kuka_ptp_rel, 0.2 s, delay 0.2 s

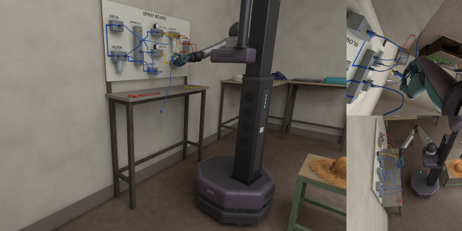R joints 60 90 64 114 11 33 73, 451 192 1026, 20 87 45, -17 48 -86, 0, tips 16 36 107, 19 50 108, 7 45 62, -10 43 56, -22 42 51. Torso joints 761. Base. Camera -670 1207 996, 71 -66 -25, -67 -74 2

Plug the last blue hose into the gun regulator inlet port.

PTP_REL {A1 -2.96, A2 -1.00, A3 1.02, A4 -4.49, A5 0.82, A6 1.95, A7 1.82}
SET_torso({t1 0.8})
